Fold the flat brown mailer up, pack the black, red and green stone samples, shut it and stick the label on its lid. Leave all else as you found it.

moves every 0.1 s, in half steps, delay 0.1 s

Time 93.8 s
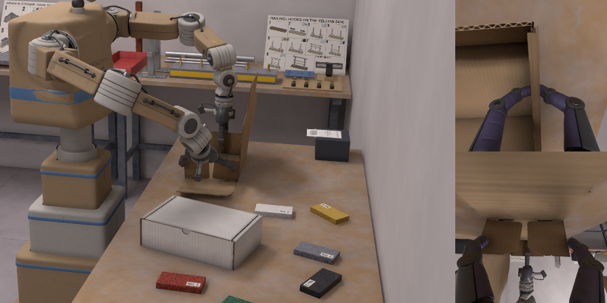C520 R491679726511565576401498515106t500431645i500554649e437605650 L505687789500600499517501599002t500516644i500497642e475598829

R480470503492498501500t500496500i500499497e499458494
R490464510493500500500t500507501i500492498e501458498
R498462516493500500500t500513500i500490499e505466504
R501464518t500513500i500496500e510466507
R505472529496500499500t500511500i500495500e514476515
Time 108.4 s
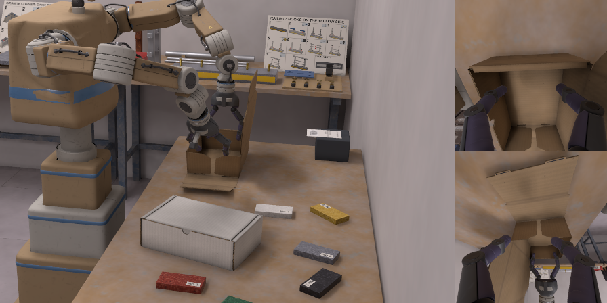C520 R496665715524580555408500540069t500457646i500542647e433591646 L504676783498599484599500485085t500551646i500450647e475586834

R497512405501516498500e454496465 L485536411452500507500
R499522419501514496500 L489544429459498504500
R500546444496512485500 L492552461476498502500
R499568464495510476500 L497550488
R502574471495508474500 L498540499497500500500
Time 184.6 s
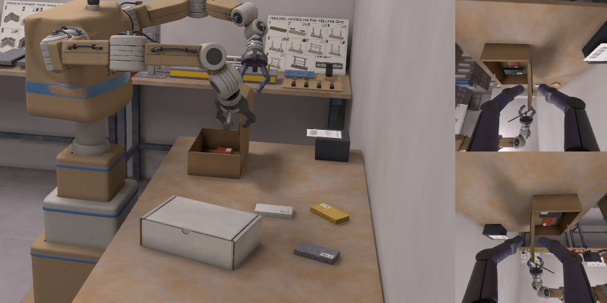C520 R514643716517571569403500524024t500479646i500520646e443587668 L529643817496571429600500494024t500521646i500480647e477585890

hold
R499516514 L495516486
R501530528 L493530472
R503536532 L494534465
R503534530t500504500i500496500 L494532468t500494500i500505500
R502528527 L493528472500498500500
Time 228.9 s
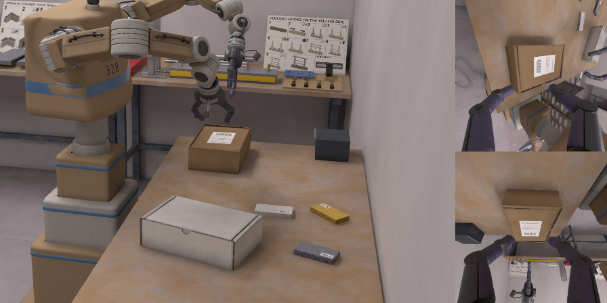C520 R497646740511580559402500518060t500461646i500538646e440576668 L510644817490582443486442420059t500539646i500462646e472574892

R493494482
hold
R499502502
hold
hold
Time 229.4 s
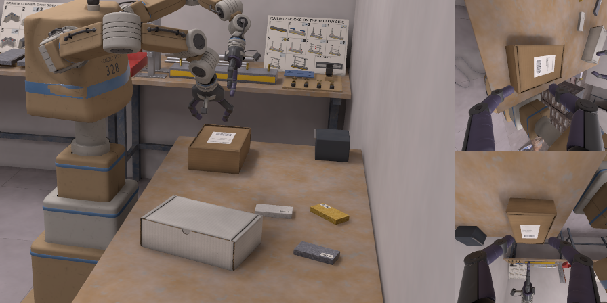C520 R496644736510581558401500517060t500461646i500538646e439575668 L510644817490582443486442419059t500539646i500462646e472574892

hold
hold
hold
hold
hold
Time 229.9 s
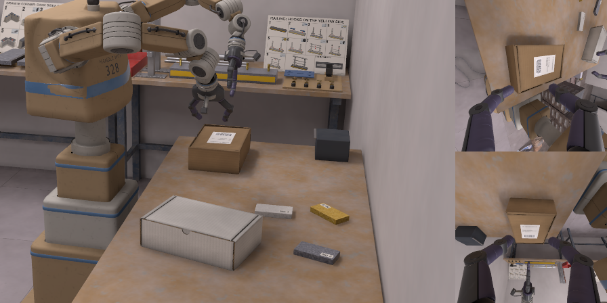C520 R496644736510581558401500517060t500461646i500538646e439575668 L510644817490582443486442419059t500539646i500462646e472574892

hold
hold
hold
hold
hold
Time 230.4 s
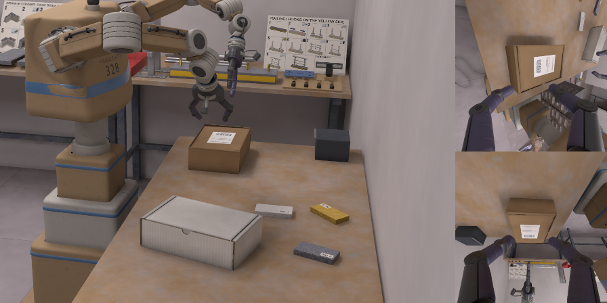C520 R496644736510581558401500517060t500461646i500538646e439575668 L510644817490582443486442419059t500539646i500462646e472574892

done
